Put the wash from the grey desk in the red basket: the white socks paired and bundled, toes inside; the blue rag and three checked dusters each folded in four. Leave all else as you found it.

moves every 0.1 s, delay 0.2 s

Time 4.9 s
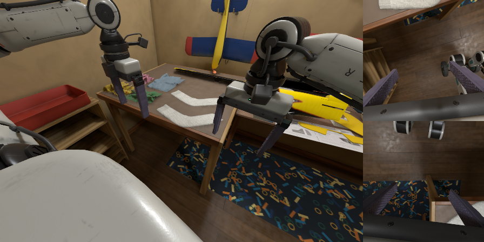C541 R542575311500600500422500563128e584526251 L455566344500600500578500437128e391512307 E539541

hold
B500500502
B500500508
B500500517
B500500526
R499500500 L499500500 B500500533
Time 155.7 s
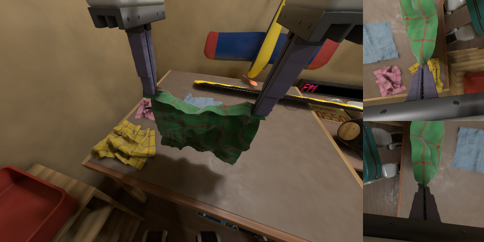C545 R538539295500600500531500595003e605495271 L481539313500600500469500405003e416494285 E500545

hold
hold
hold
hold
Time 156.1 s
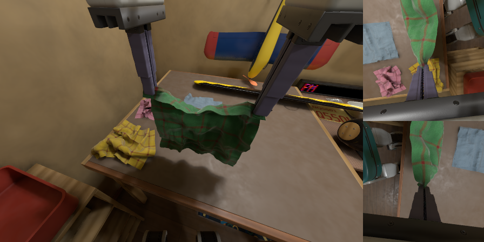C545 R538539295500600500531500595003e605495271 L481539313500600500469500405003e416494285 E500545

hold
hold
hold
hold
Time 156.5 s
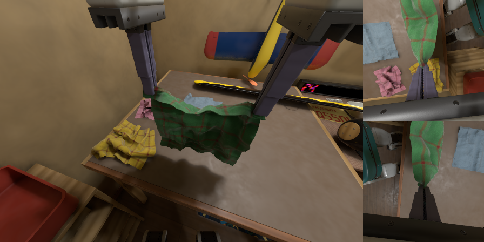C545 R538539295500600500531500595003e605495271 L481539313500600500469500405003e416494285 E500545

R497503488 L497503488
R494507475 L493507475
R491510466 L490510466
R491513463 L489513464e478501489
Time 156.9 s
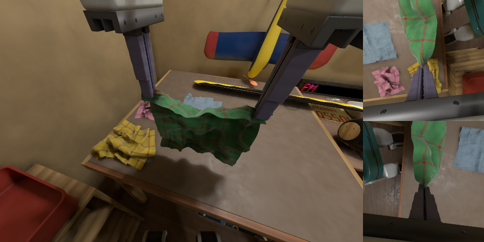C545 R536541288500600501531499595003e606495270 L479541306500600501469501405003e412494284 E500545

R493515469 L491515470e482501490
R495516480 L494515479
R499518496e503503500 L499517496
R504520511 L504520511
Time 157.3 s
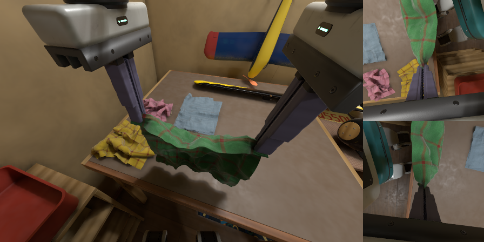C545 R533547276500600501531499595003e606494269 L476547295500600501469501405003e404495280 E500545

R507522522 L507523522
R509523528 L509524528
R509523527 L509523527
R508522525 L508522525
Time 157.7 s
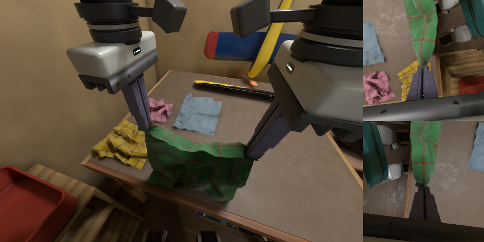C545 R536557284500600499531501595003e609500271 L479557303500600500469500405003e407500285 E500545

R507521524 L507522524e509509509
R507521524 L507522523e510508509
R508522523 L508522523e510510510
R508522523 L508522523e511512510
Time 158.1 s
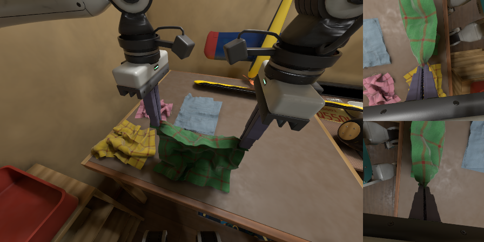C545 R539566295500600500531500595003e611506274 L482567314500600500469499405003e412504290 E500545

R507523523 L507523523e511512509
R507524524 L507524524
R508525524 L508525525
R508525524 L508525525
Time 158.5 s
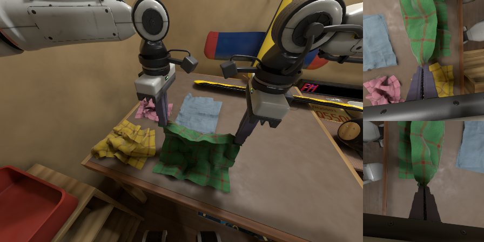C545 R543577306500600500531500595003e612512276 L486577324500600499469499405003e417510294 E500545

R507522522e499508504 L507523521
R505518518 L506518517
R503510510 L503509510
L501503503
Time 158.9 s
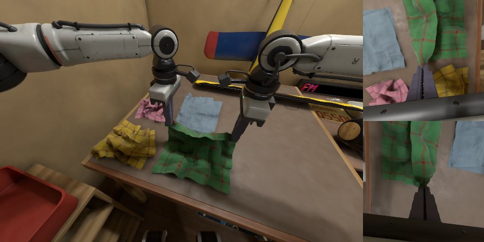C545 R546587315500600500531500595003e611517278 L489587334500600499469499405003e423516298 E500545

hold
hold
hold
hold
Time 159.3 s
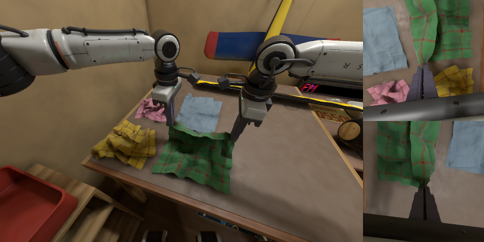C545 R546588316500600500531500595003e611517278 L489588334500600500469500405003e424517298 E500545

R497501491 L498501489
R495502481 L495502478e486494495
R493503475 L492502471
R492504472 L491504468
R492506473 L492506469
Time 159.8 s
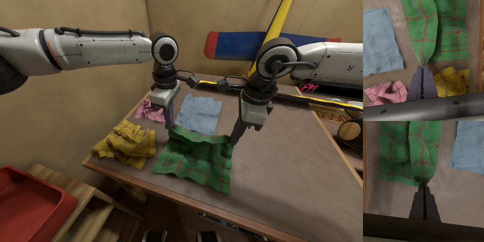C545 R545588310500600501531499595003e612517277 L487588328500600500469500405003e418515296 E500545

R493508475499499500500 L492508472
R493512477499498500500 L492512474499498500500
R493515478499497500500 L492516475499496500500e489501496
R493517480499497501500 L492517478499497500500
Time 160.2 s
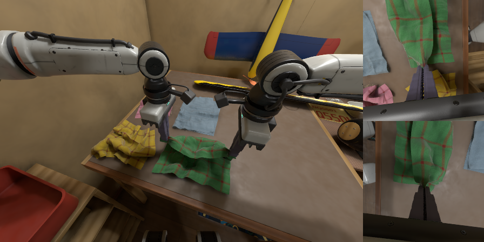C545 R541592299500600500530500595003e613518277 L484591315500600501470501405003e411516294 E500545

R494518482500497501500 L493517481500498500500
R495518484e496503504 L495518483
R495518486 L496518486
R496518488 L496518488499500500500
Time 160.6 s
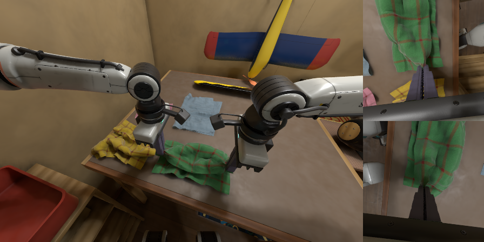C545 R538600289500600500525500597003e611520279 L480600305500600501474501403003e408518293 E500545

R497518489 L496518489
R497516491 L497516491
R498512493 L498513493
R499507496 L499507497
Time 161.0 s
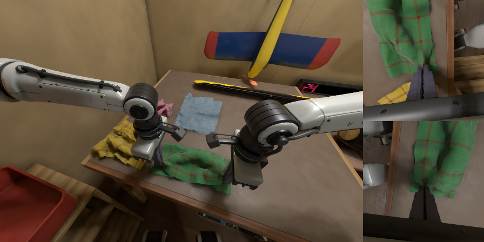C545 R537608285500600500526500597003e610523282 L479608300500600500474500403003e406521293 E500545

hold
L500500500
hold
R500499500 L500499500
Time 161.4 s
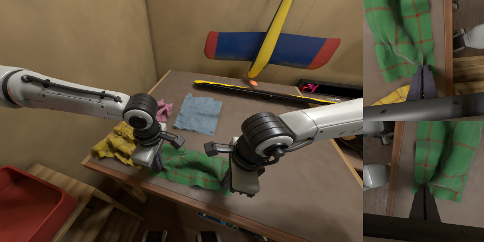C545 R536610284500600500525500597003e609524282 L478610299500600500474500403003e406522294 E500545

R501494502 L500493502
R502488503 L500487504
R503483504 L500483505e500488497
R503482504 L500483505
R502487503 L499487503
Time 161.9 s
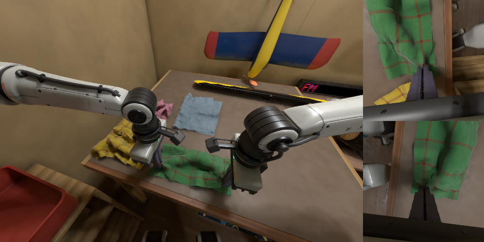C545 R537604285500600500526500597003e611522280 L478604301500600500474500403003e406519293 E500545

R501494500 L498493501
R500502496 L497502496
R499509492 L496510492
R498514493 L496514493
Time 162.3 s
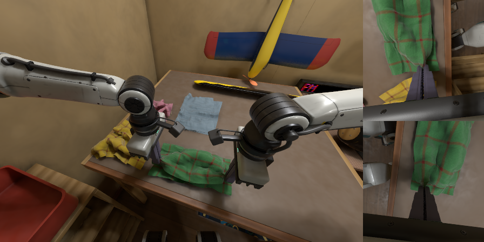C545 R537602284500600500526500597003e611521279 L477602300500600500474500403003e405518292 E500545

R499516497 L498516497
R500516500 L500516501
R501513502e498504502 L501513503
R501508502 L501508501
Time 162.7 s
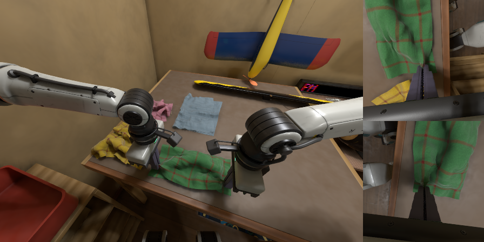C545 R537608283500600500525500597003e610524281 L477608299500600500474500403003e404521292 E500545

hold
hold
hold
R500500500500500500512 L500500500500500500510
hold
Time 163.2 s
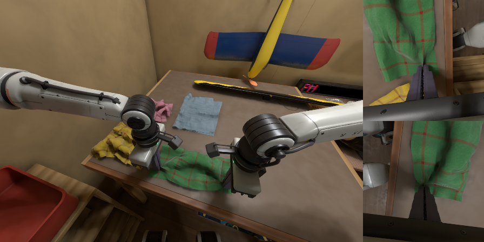C545 R537611283500600500525500597003e610525281 L477611299500600500474500403003e405523293 E500545

R500500501
hold
hold
hold
hold
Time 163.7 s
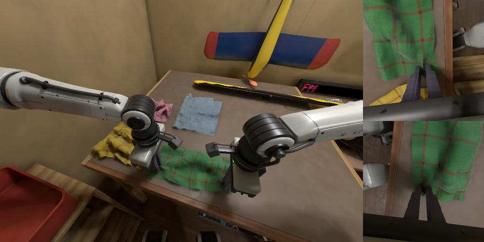C545 R537611284500600500526500597015e610525281 L477611299500600500474500403013e405523293 E500545

hold
R500500500500500500515 L500499501500500500514
hold
hold
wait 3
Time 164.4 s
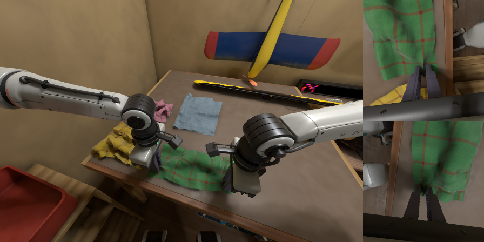C545 R537611284500600500526500597027e610525281 L477610299500600500474500403018e405522293 E500545

R500500500500500500514 L500500500500500500513
R500499500
hold
hold
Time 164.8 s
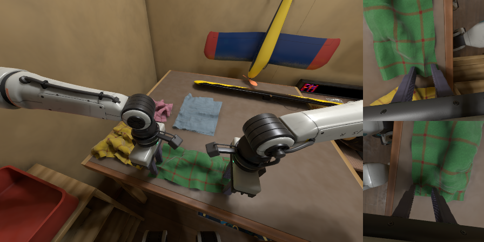C545 R537611284500600500526500597044e610525281 L477610299500600500474500403040e405522293 E500545

R501497500 L500497501
R501492500 L499491501
R502485500500500500503 L498485501500500500504
R503479500 L497479501
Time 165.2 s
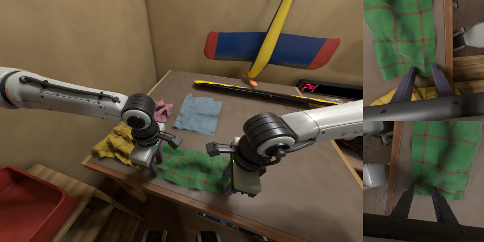C545 R538609284500600500526500597044e611524281 L477609300500600500474500403040e405522293 E500545

R506475501 L497475503
R508473503 L496472505e495485493
R511470508 L495470507e495484492
R515468512 L494468510
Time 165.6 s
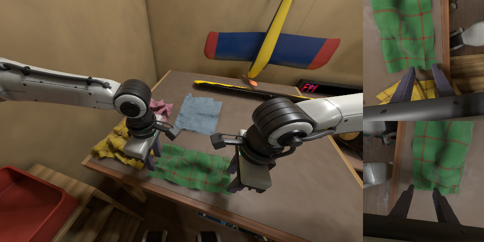C545 R540599284500600500525500597047e614519276 L476600301500600500474500403044e402517290 E500545

R516470513 L495470510
R514474512 L495474509
R510483508500500499500 L496483507
R504493504 L498493503
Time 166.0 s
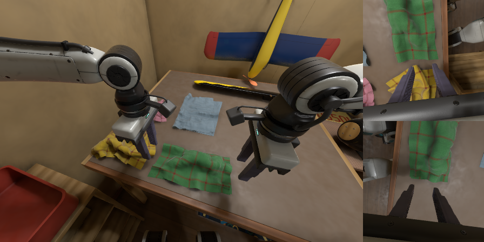C545 R546586289499600500525500597047e619516269 L473586305500600500474500404044e400512287 E500545

hold
R500500500
hold
R498500501500502500500 L497500501500498500500
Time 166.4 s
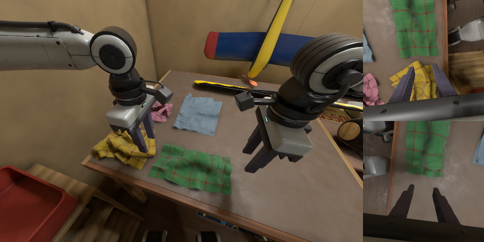C545 R548583291500600500525500597047e619516269 L472583306500600500474500403044e400511287 E500545

R493501503500506500500e494494505 L491499501500496500500
R488501504500509500500 L485498502500494500500
R485500505500511500500 L481497503500493500500
R484501506500513500500 L479496503500492500500
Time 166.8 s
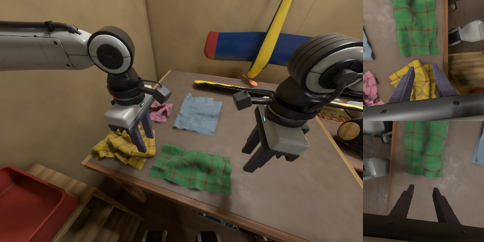C545 R545583292500600500533500594047e617514271 L469582307500600500479500402044e397511285 E500545

R482501507500515500500 L476496503500491500500e484499486
R480501507500516500500 L474496503500490500500e483499484
R479501507501517500500 L473496504500490500500
R478501508501517501500 L472496504500489501500
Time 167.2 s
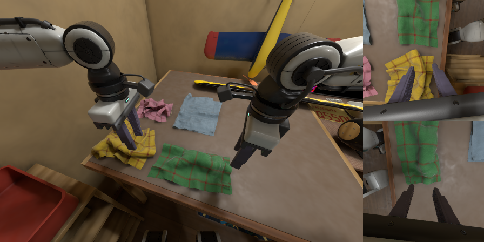C545 R538583294500600500551500586047e609511277 L460581308500600500491500400044e389512278 E500545

R477500509500517501500 L473496503500489501500
R477501508500517500500 L474496503500489500500
R477502508500517500500e477491511 L474497503500489500500
R478502507501517500500 L476497502500490501500
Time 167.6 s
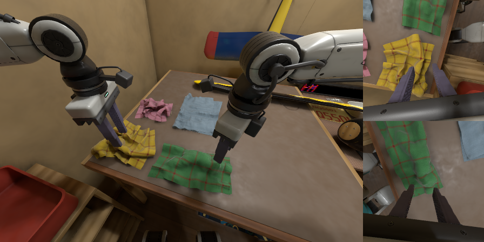C545 R528583298500600500572500570047e599508284 L448579309500600500507500400044e381514271 E500545

R479501507501516501500 L479497501500491501500
R478503506500516501500 L480497500500490500500
R477505505500516500500 L480498499500490500500
R475507505500517500500 L480498498500490500500e491501486
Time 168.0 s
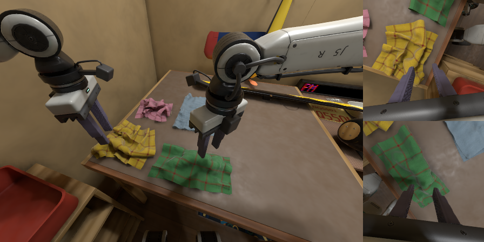C545 R517584301500600500589500546047e590505288 L436577310500600500525500403044e376516265 E500545

R474508505500517501500 L480498497500490501500
R474509504501517501500 L481498497500490501500
R473511504501518500500 L481499497500489500500
R473512503500518500500 L481499497500489500500
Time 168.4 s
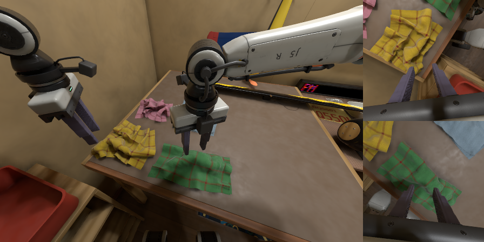C545 R507588303500600499597500525047e578505292 L429577309500600500538500408044e372518259 E500545

R473512502500517501500 L481498497500490500500
R475512502501516501497 L483498497500490500500
R476511503501515500497 L484498497500491500500
R477510502500514500497 L485499497500492501500
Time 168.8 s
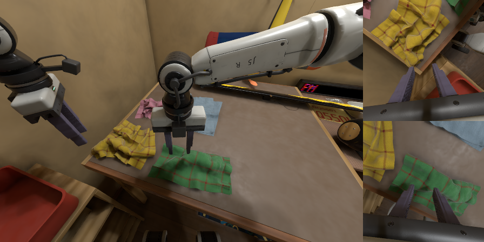C545 R495593305500600500600500498047e565507295 L420576308500600500553500415044e369521253 E500545

R479510501500513501497 L486499497500492501500
R482509502501511501500 L489499497500493500500
R485507502501509500500 L490499498500494500500
R490504501500507500500 L493500499
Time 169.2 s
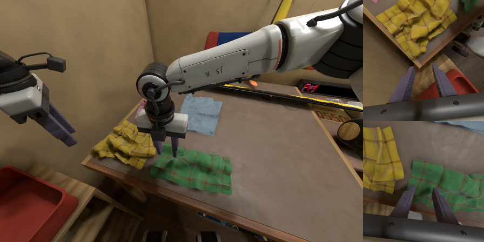C545 R485598305500600500597500476044e555509296 L414576306500600500563500423044e367523249 E500545

L497500500500499500500
hold
hold
hold
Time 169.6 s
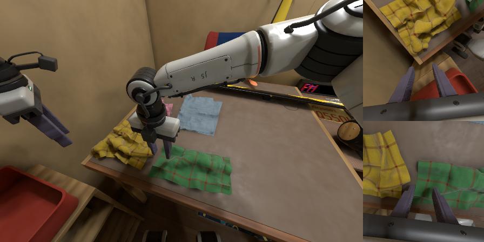C545 R482599306500600500595500469044e553509296 L411575306500600500567500425044e366524248 E500545

R499508500500501499500
R499516500499503498500
R498521500499505498500
R499521501500505498500
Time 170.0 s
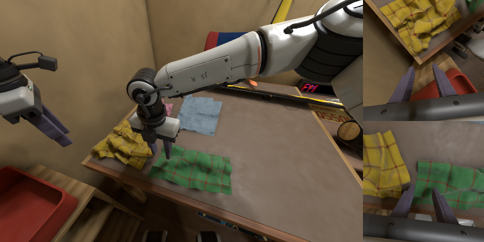C545 R482602306501600500595499468044e551511297 L411575306500600500567500425044e366524248 E500545

R499519500
R500515500
R500512500500500500500
R500509499500500500490
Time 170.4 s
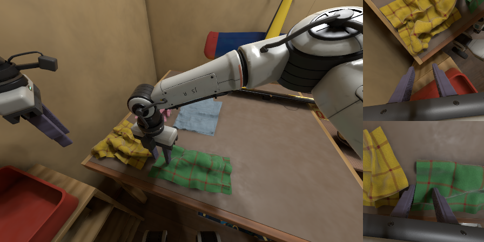C545 R481610306504600499593496463044e548515298 L411575306500600500567500425044e366524248 E500545

R502505499500500500490
R504505498499500499490
R506505498499500498500
R507505497499500497500 L500500500
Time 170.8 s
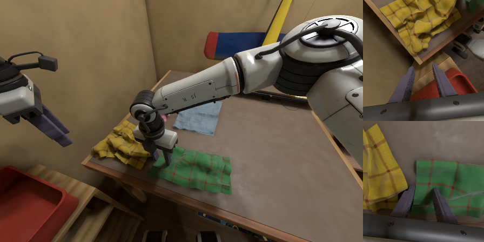C545 R481612306503600499593497462044e548516298 L411575306500600500567500425044e366524248 E500545

R508504497499500497490
R508505497499500497490
R507505498499500498490
R507505498499499498490
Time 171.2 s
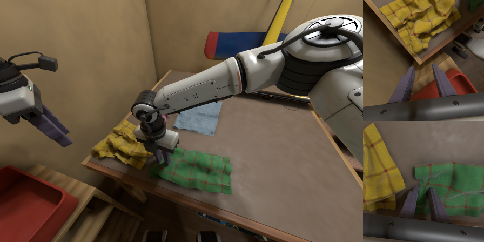C545 R483612305504600498592495462024e549516298 L411575306500600500567500425044e366524248 E500545

R505505498500499498492
R504505498500500498492
R502505499
hold
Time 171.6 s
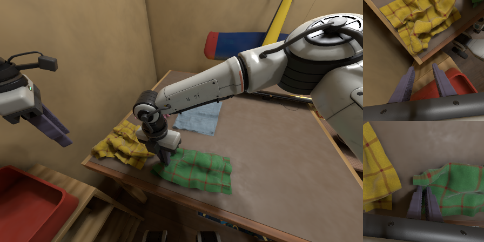C545 R485612305506600498593494463007e549515298 L411575306500600500567500425044e366524248 E500545

hold
R502498499500500502500
R504490499501499503500
R504481500501499505495e517483496
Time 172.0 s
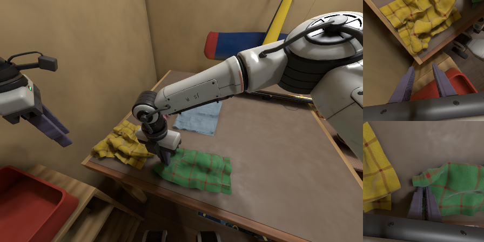C545 R485612304506600498593494463005e550515298 L411575306500600500567500425044e366524248 E500545

R504475500502499506500e522482495
R507475500503499507500e528485495
R510476499503499509500e535486494
R517476498504499512500
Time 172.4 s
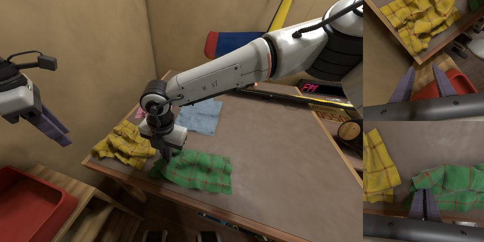C545 R488602304497600502593504464004e560508296 L411575306500600500567500425044e366524248 E500545

R524476496505498514500
R529481494505498515500
R531487494505498516500
R533495494504497516500
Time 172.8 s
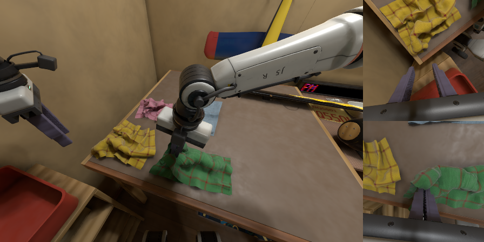C545 R497592303476597510591526467003e585504289 L411575306500600500567500425044e366524248 E500545

R533502493504496516500
R533507493504496515500
R533509494504496515500
R530511494504497513500e545534450
